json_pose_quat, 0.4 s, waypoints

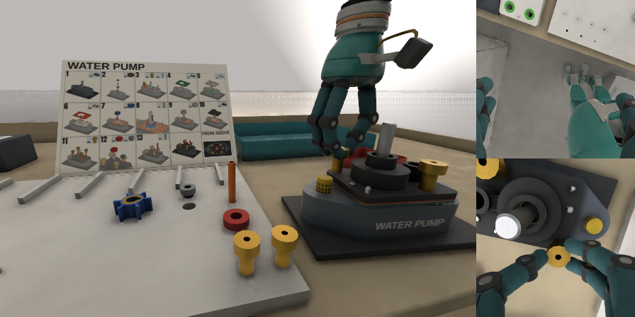R 377 -326 110, -1 0 -100, 11 99 0, 16, tips 0 -16 145, 12 17 146, -12 17 146. L 344 276 398, 0 0 -100, 0 -100 0, 126, tips 0 75 145, 12 -74 147, -12 -74 147. Base. Head -29 18. Camera 190 -45 189, 83 -45 -31, -48 -88 0
{"right": {"position": [0.377, -0.326, 0.110], "rotation": [0.004, -0.056, -0.998, 0.002], "gripper": 0.016, "thumb": [0.000, -0.016, 0.145], "index": [0.012, 0.017, 0.146], "middle": [-0.012, 0.017, 0.146]}, "left": {"position": [0.344, 0.276, 0.398], "rotation": [0.000, 1.000, 0.001, 0.000], "gripper": 0.126, "thumb": [0.000, 0.075, 0.145], "index": [0.012, -0.074, 0.147], "middle": [-0.012, -0.074, 0.147]}, "base": [0.000, 0.000, 0.000], "head": [-0.499, 0.319]}

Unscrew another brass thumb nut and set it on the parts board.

{"right": {"position": [0.378, -0.326, 0.110], "rotation": [0.003, 0.409, -0.912, -0.002], "gripper": 0.001, "thumb": [0.000, -0.003, 0.139], "index": [0.012, 0.006, 0.142], "middle": [-0.012, 0.006, 0.142]}, "left": {"position": [0.344, 0.275, 0.398]}, "head": [-0.496, 0.317]}
